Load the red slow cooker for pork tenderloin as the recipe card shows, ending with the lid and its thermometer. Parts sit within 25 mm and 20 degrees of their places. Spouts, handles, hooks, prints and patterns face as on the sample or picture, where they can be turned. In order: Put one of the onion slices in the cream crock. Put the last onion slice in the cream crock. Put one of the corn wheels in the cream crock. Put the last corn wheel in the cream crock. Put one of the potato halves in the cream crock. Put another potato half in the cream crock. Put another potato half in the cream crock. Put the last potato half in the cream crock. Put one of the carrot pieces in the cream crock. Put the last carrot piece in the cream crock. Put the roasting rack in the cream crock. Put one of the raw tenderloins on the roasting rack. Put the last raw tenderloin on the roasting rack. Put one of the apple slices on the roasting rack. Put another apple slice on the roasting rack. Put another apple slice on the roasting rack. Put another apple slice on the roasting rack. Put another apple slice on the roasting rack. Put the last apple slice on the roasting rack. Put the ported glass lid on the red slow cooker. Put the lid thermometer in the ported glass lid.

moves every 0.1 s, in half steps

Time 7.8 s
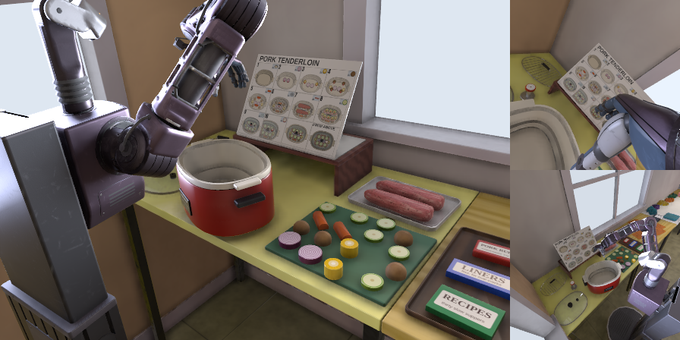C526 R476570522500600500556500583080t513490603i518589604m503590605r489590602l476588586e491516441

R498500500
Rm500499500
Ri498500500m500484499r500491501l500498501
Ri496500500m500463488r500464495l502480506
Ri496500500m501453468r502446473l505455497
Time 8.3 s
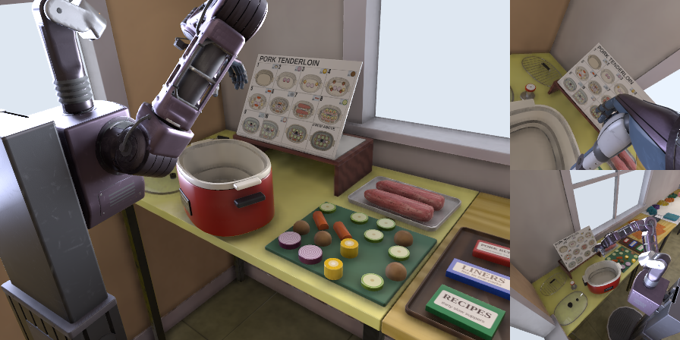C526 R476570522500600500556500583073t513490603i515589604m503562599r489565601l477576591e491516441

Ri497500500m502464463r502457456l506449473
Rm501484473l503468461
Rl502489471
Rm500499495l501499488
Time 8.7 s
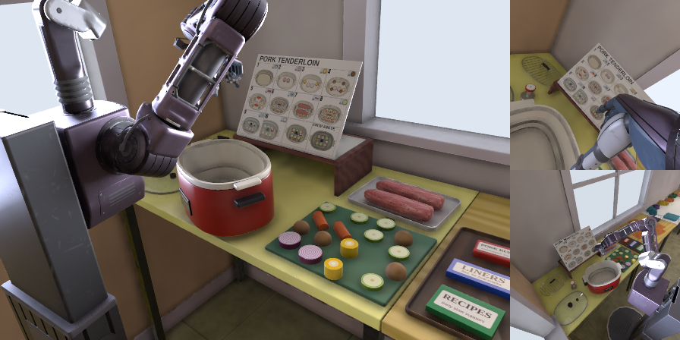C526 R476570522500600500556500583060t513489603i513589604m505536566r491533560l482532555e491516441

Rm500500496r500500496l501500495
R496494500r500501497l500501497
R496482500l500501497e500484500
R496466500r500500499e500466500
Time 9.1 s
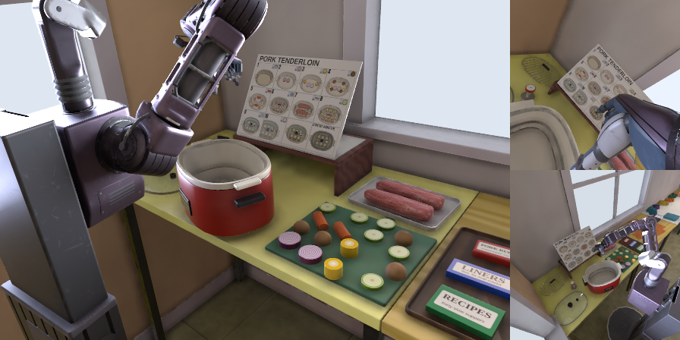C526 R475567522500600500556500583061t513489603i513589604m505537563r491534556l482533550e491515441

R498452500e500454500
R498444500e500452498
R498442500e500452498
R498450500e500454500
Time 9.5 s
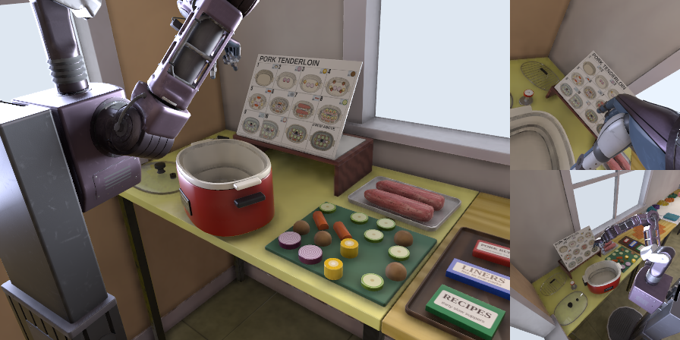C526 R476557522500600500556500583061t513489603i513589604m505537563r491534556l482533550e491506440

R498456500e500454500
R496456500e500454500
R496454500e500454500
R496454500e500456500
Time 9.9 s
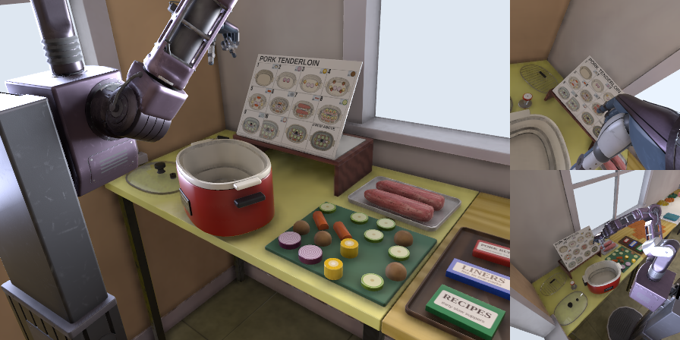C526 R475548522500600500556500583061t513489603i513589604m505537563r491534556l482533550e491497440

R498462500e502458500
R498474500e502462502
hold
hold
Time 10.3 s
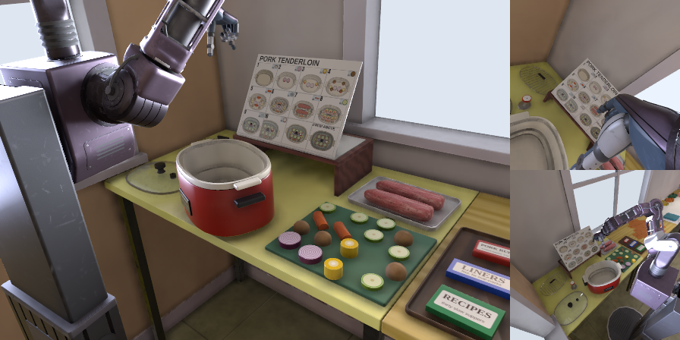C526 R476544522500600500556500583061t513489603i513589604m505537563r491534556l482533550e491489441

hold
hold
hold
R504508498t500504501i500496501e516514498
R515522492t500505501e532528496
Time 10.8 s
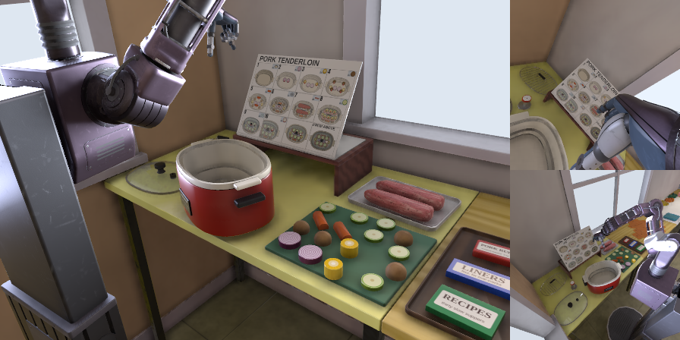C526 R476544522500600500556500583059t513490603i513588604m505537563r491534556l482533550e492490441

R534546484i500492501
R550566478t500505501i500495501
R559584470t500516502i500485502m501500498r500500498l500500499e557558475
R562592466t500505501i500495501m501500500r500500499l500499500e563574470
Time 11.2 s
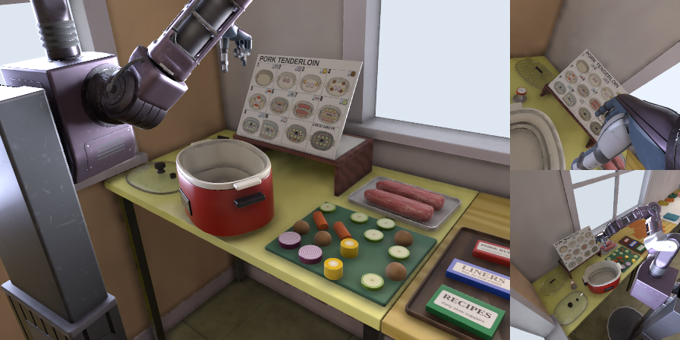C526 R485556517500600500556500583046t513499605i513578606m505537562r491534555l482533550e501499437

R562598464t500513501i500486500m500500498r500500498l500500499e564588466
R562600464500502500500t500498499i500502499m500500501r500500501l500500501e560596462
R560600462t500509500i500493500m500500499r500500499l500501499e553602459
R558600461500502498500t500492499i500510499m500500501r500500501l500500501e543598454
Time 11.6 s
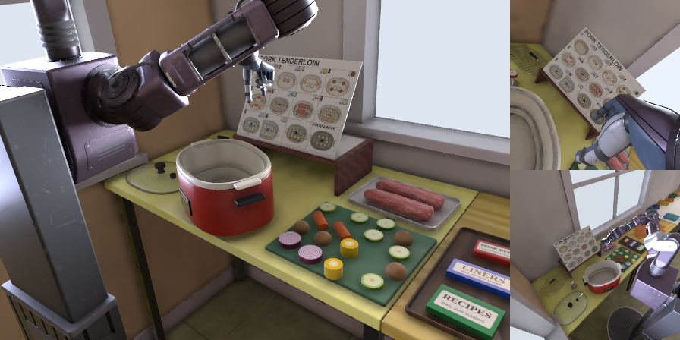C526 R498575510499600500556500583035t513506606i513571606m505537562r492534555l482533549e513517430

R553602457500504498500t500493499i500509499e532596452
R547604458e524596451
R545606456500504500500e516588448
R543606454e507584447
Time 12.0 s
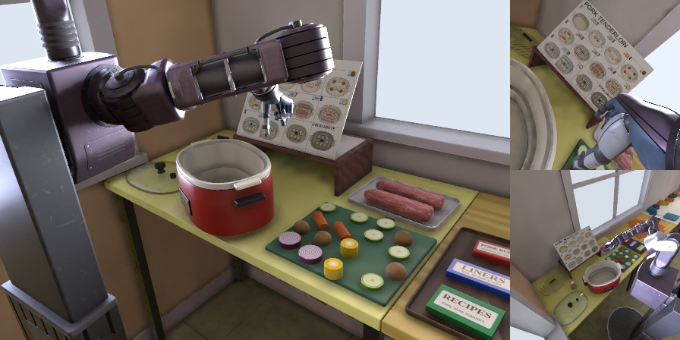C526 R508596502500600500558500582046t513500605i513580605m505537562r492534555l482533550e518536421

R536606453500504500500
R532608452500506498500
R528608448500506498500
R525604444500506500500
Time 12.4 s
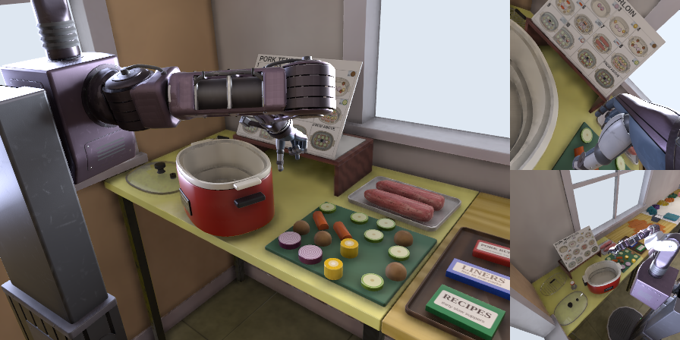C526 R515617492500600500561500580047t513499605i513580605m505537562r492534555l482533550e518548413

R524602436500506500500
R523598429500506500500
R520584419502506500500
R517568409500506500500
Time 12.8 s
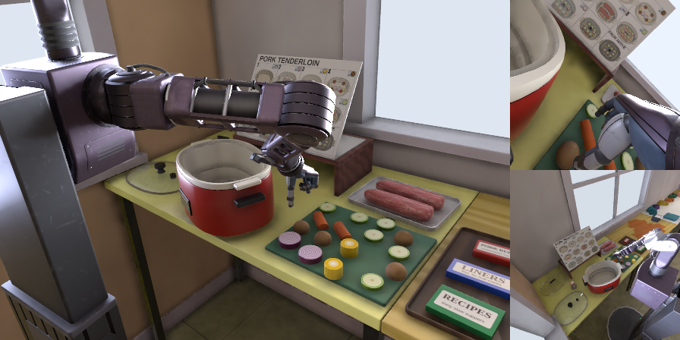C526 R520637479500600500564500577047t513499605i513580605m505537562r492534555l482533550e516554405

R514538400
R509512392500504498500
R504496391
R499492397
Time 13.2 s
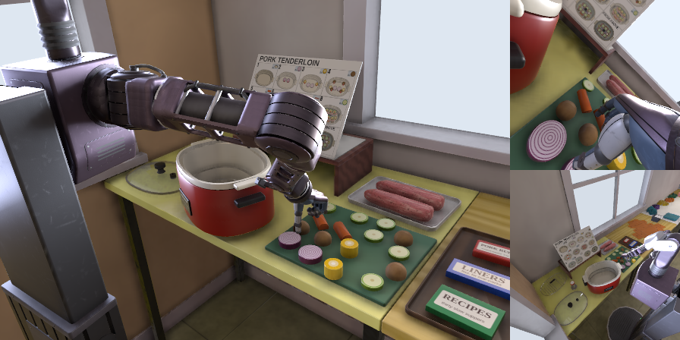C526 R522641458500600500566500575047t513499605i513580605m505537562r492534555l482533550e508554388

R499502428500502500500e467484448
R499512460
R500514484
R501510494
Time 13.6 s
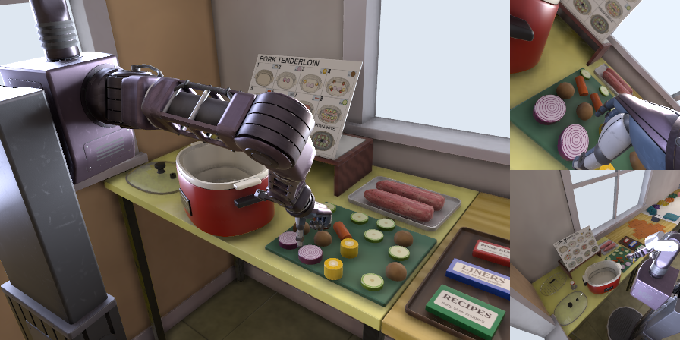C526 R522642447500600501566499575047t513499605i513580605m505537562r492534555l482533550e504552381

hold
hold
hold
hold
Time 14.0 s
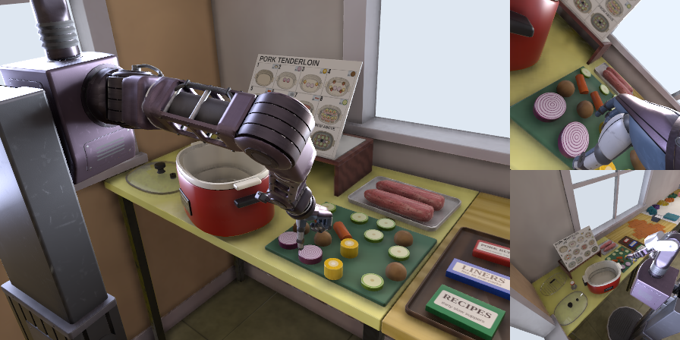C526 R523643447500600500566500575047t513499605i513580605m505537562r492534555l482533550e504552381

hold
hold
R498498502
R497498504
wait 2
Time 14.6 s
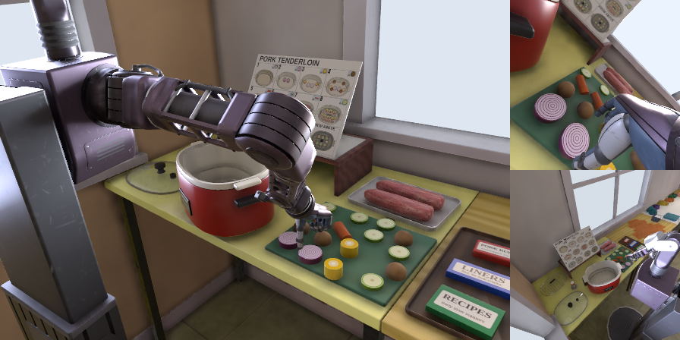C526 R522643447500600500566500575047t513499605i513580605m505537562r492534555l482533550e504552382

hold
R498518502
R496536502
R496546502
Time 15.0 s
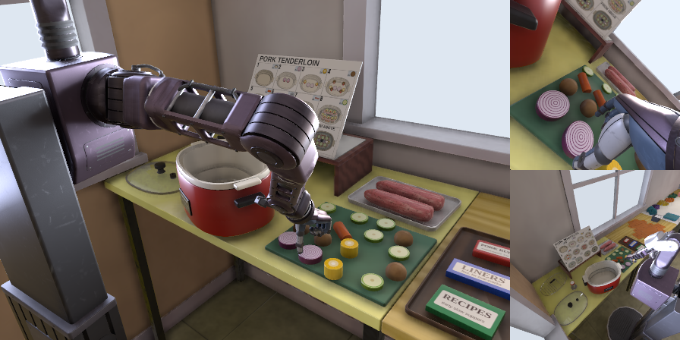C526 R522647447500600500566500575047t513499605i513580605m505537562r492534555l482533550e506553384

R496542502
R496538502
R496532502
R498518502
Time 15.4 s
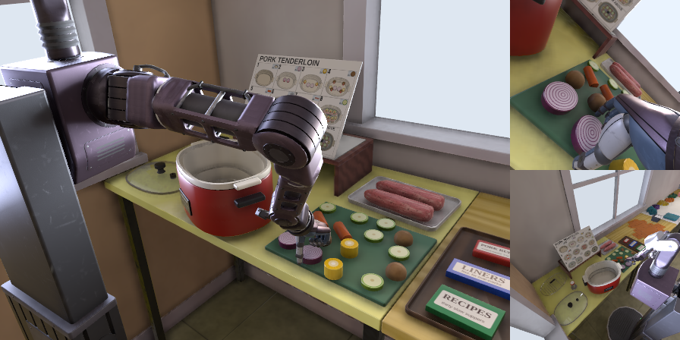C526 R522655447500600500566500575047t513499605i513580605m505537562r492534555l482533550e509556390

hold
hold
Rt500505500i500495500
hold
Ri500495500
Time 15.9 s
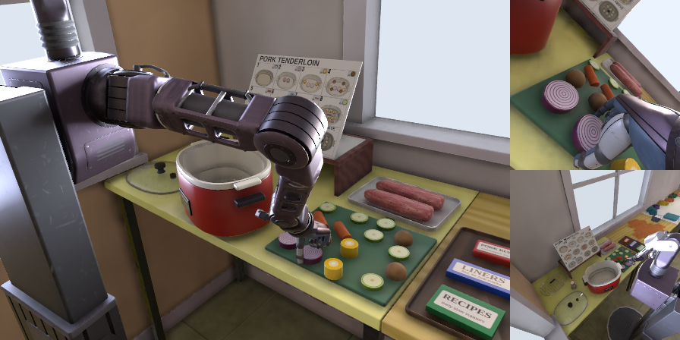C526 R522655447500600500566500575041t513502605i513576605m505537562r492534555l482533550e510556391

Rt500504500i500495500
R498500500t500504500i500495500
Ri500495500
Rt500501500i500498500
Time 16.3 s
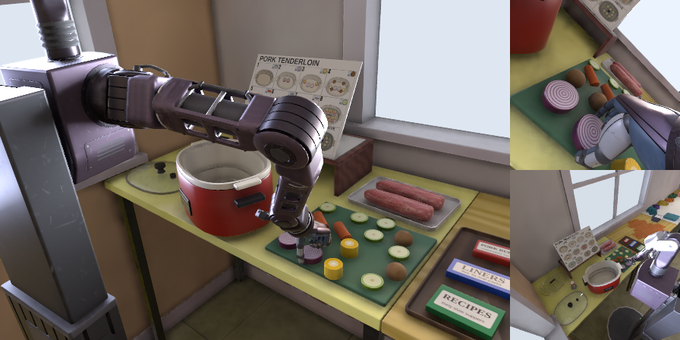C526 R522655447500600500566500575036t513505605i513572605m505537562r492534555l482533550e510556391

Rt500505500i500494500m500500499r500500499l501500499
Rt500510500i500489500m500500497r500500497l501500498
Rt501512500i501488500
Rt501513499i501487499m500500497l501500498
Rm500500497r500500498l501500498
Rr500500498
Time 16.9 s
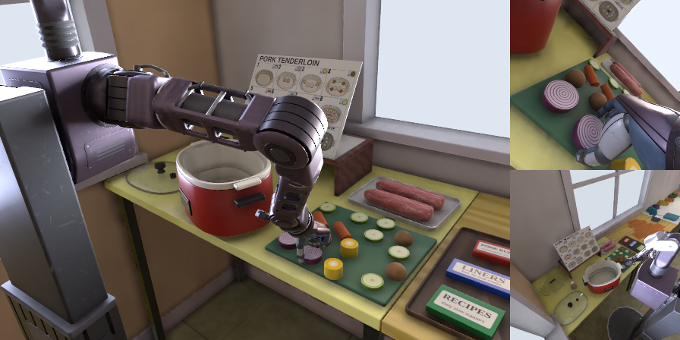C526 R522655447500600500566500575034t513507604i513569606m505537557r492533552l483533547e510556391

Rm500500497r500500498l500500498
hold
Rm500500498r500500498l500500498
R499488506500498500500m500500498r500500498
R500470514500496500500
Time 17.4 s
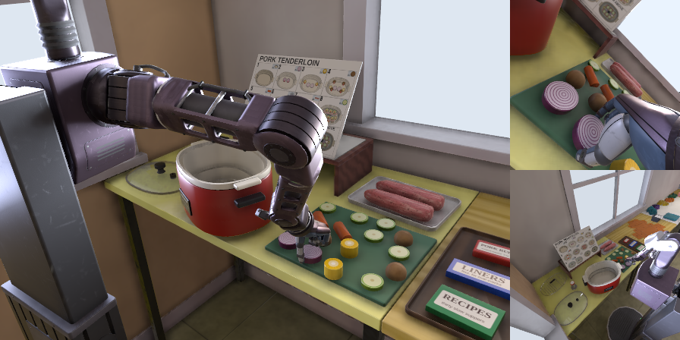C526 R522654448500600500566500575034t513507604i513569605m505537554r492533549l482533545e510556391

R500456534500488500500
R497452559500480500500m500501499r500501499l500501499
R497456587500470500500
R497464607500462500500
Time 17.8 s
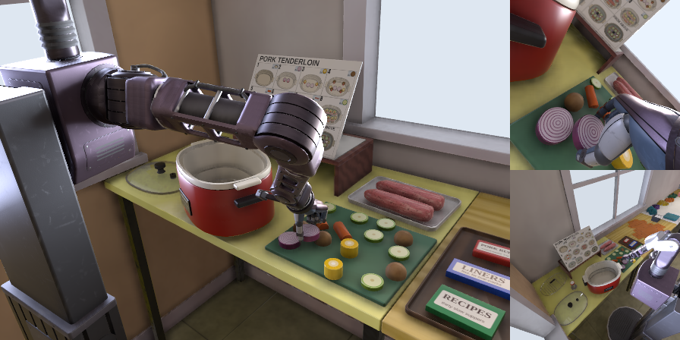C526 R522645460500600500554500584034t513507604i513569605m505538553r492534548l482534544e510555391

R498466615500456500500
R494460614500454500500e526506563
R489444606500450500500r500501499l500501499
R483428593500446500500
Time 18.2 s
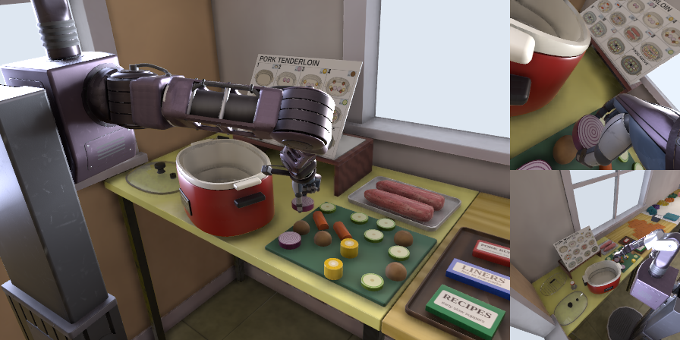C526 R521636482500600500524500597034t513507604i513569605m505538553r492535548l482534543e515555403

R481410577500444498500
R477400559500446500500
R464396549500448500500r499501500
R447402547500454502500
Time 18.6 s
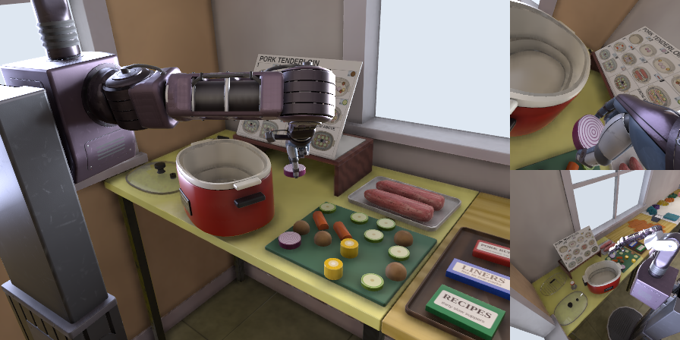C526 R516617494501600500489500599034t513507604i513569605m505538553r492535547l482535543e517548409

R430414549500460500500
R414432553500470500500
R404450556500478500500
R396468557500486500500
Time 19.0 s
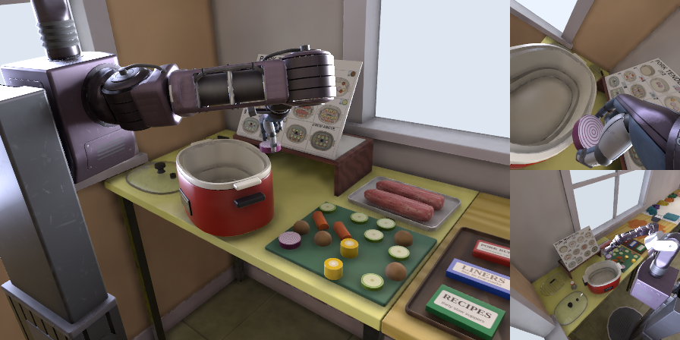C526 R500605504501600500470500595034t513507604i513569605m505538553r491536547l482535543e519543418

R392480556
R388492554
R388502554500500502500
R392516552
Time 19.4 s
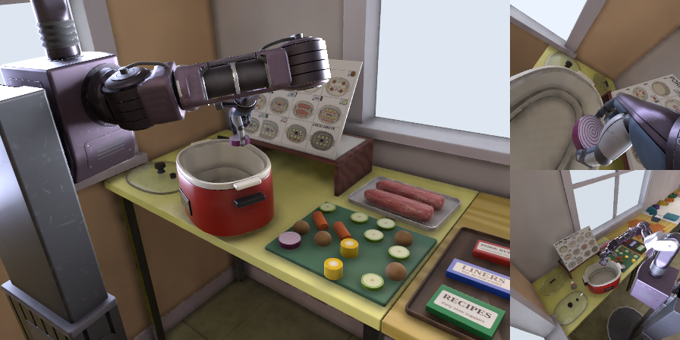C526 R478604515500600500468500595034t513507604i513569605m505538553r491536547l482535543e519540436

R403530546e482516601
R420546538
R445552525
R471546512
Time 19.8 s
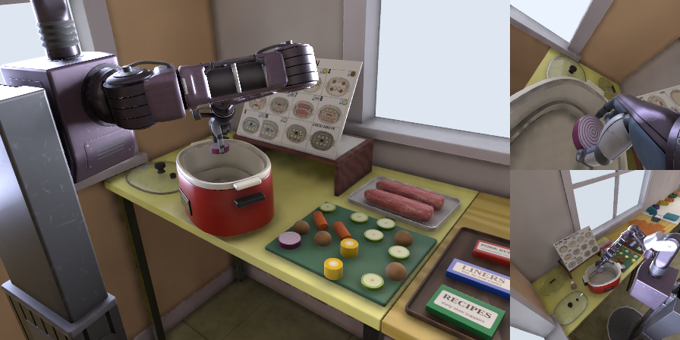C526 R464612522500600500468500595034t513507604i513569605m505538553r491536547l482535543e516546453

R488532503
R496518500
R496508500
hold
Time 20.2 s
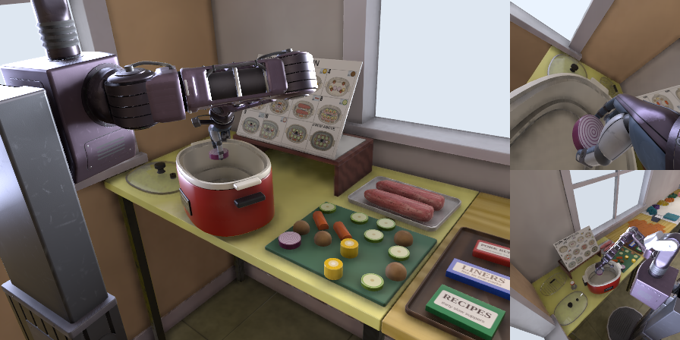C526 R464616522500600500468500595034t513507604i513569605m505538553r491536547l482535543e516549454

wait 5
R498498498
hold
hold
R496500499
hold
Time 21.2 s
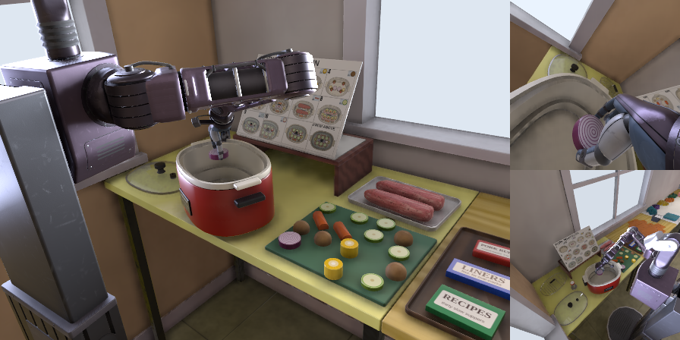C526 R464616522500600500468500595034t513507604i513569605m505538553r491536547l482535543e516550454

hold
R498518500t499512500
R498538498
R498554498
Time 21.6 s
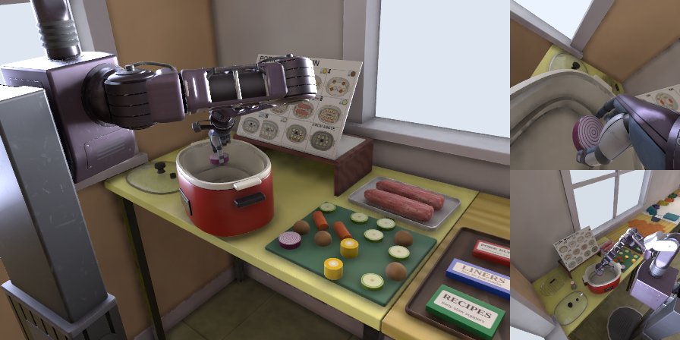C526 R464621521500600500468500595034t512507605i513569605m505538553r491536547l482535543e515552454

R498560498
R498564500
R496566500t502512499
R498566500
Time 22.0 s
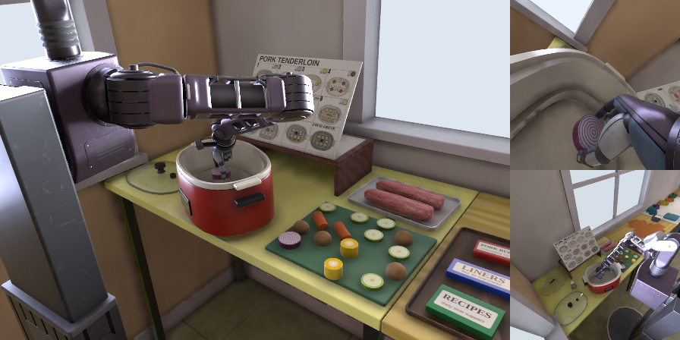C526 R464633521500600500468500595034t512507605i513569605m505538553r491536547l482535543e514561455

R498564498e491538505
R498556498e491532505
R498546498e490530503
R498536500
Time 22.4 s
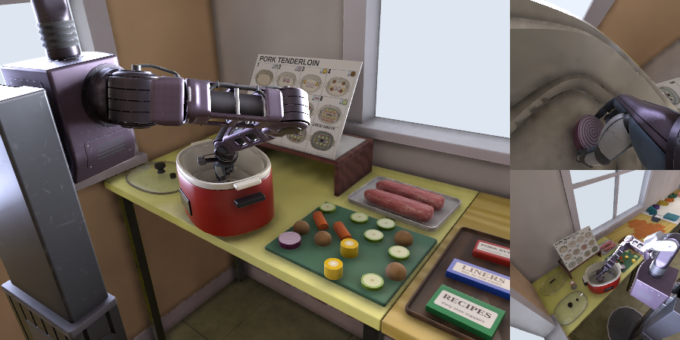C526 R464644521500600500468500595034t513507605i513569605m505538553r491536547l482535543e512568456

R498528500t501509499i501491499
R498516500t500503500i500497500
Rt500499500i500501500
Rt500497500i500503500
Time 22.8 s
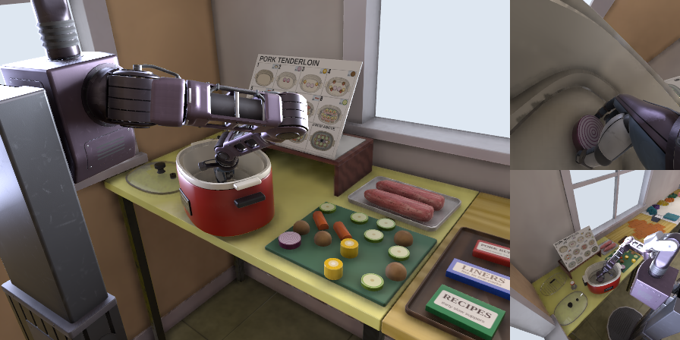C526 R464647521500600500468500595037t512505604i513571605m505538553r491536547l482535543e511571456

Rt500495500i500505500
Rt500492500i500510500m500499504r500500501l500500502
Rt500495500i500508500m500499506r500498505l500499502
Rt500498500i500504500m500499506r500499504l501498505
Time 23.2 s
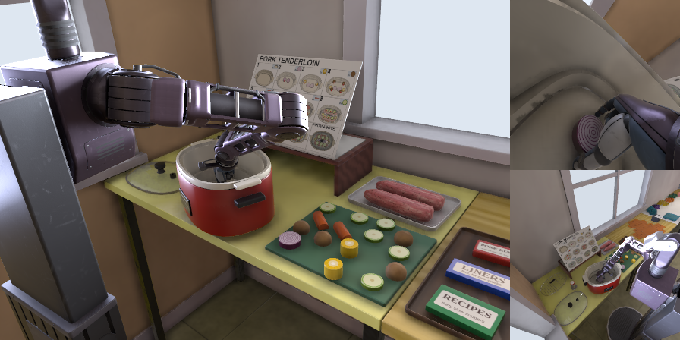C526 R464647521500600500468500595048t512498604i513580606m505537557r491534550l481534544e511571456

Rm500500505l500499503
Rt500501500m500500504r500500502
Rl500500501
Rr500500502l501500501
Rl501500501
Rr500500502l500500501
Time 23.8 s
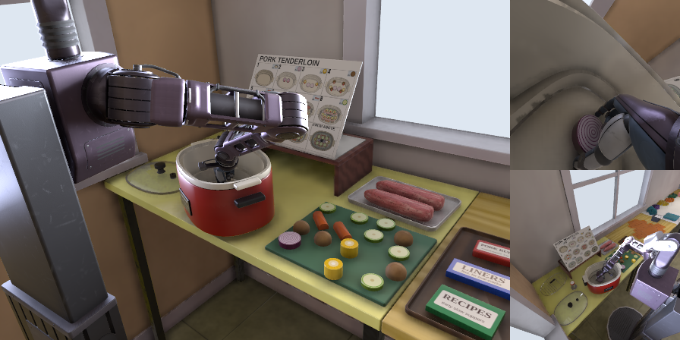C526 R464647521500600500468500595046t513499604i513580606m505536562r491534553l482533548e511571456

R500490498l500500501
R503470496l500500501
R517446490
R532426484l501500501
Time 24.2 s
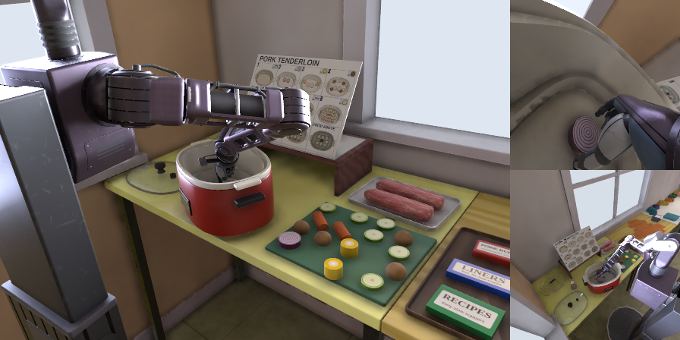C526 R465642520500600500468500595046t513499604i513580606m505536562r491534555l482533549e513567454

R547414476
R559412470
R564414466498500502500
R570414465
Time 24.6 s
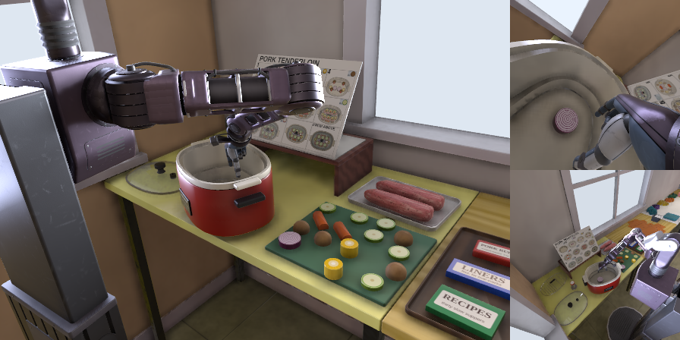C526 R477625515499600500468500595046t513499604i513580606m505536562r491534555l482533550e518552443

R574420464498500502500e509432424
R580428462498500502500e505466411
R585444457497498504500
R591460454497498506500
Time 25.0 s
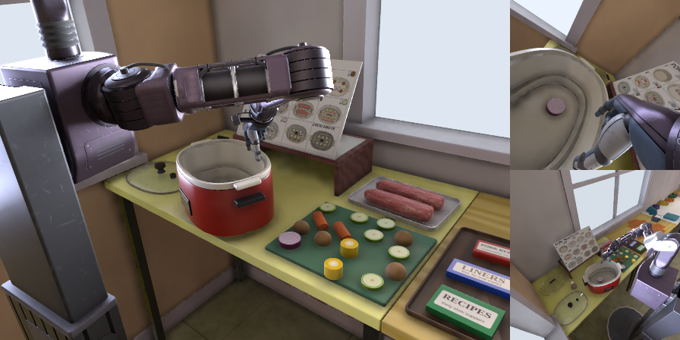C526 R492611507497600499469500595046t513499604i513580606m505536562r491534555l482533550e520543427

R593486454497498506500
R589516457497500506500
R580542450497500508500
R567556439497500508500
